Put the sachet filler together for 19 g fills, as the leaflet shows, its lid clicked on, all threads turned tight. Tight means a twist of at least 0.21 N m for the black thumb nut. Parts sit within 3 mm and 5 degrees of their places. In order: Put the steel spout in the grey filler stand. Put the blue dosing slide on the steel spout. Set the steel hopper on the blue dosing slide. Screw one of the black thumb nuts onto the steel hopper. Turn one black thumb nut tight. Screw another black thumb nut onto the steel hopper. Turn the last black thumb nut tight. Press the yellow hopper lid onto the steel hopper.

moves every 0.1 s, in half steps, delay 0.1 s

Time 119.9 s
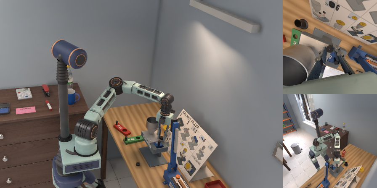C528 R561782630501600500582499443026e481715668

R498504496500610500500e508538512
R498504496500606500500
R500500500500486500500
hold
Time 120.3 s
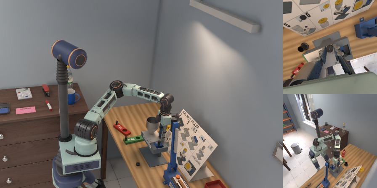C528 R561782630501600499527499404027e483722671

hold
hold
hold
R500500500500504500500
R500500500500508500500e502508504
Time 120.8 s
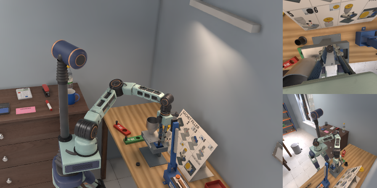C528 R561782630501600500548499413025e482719670

R500500500500512500500e502508504
R500500500500512500500
R500500500500508500500
hold
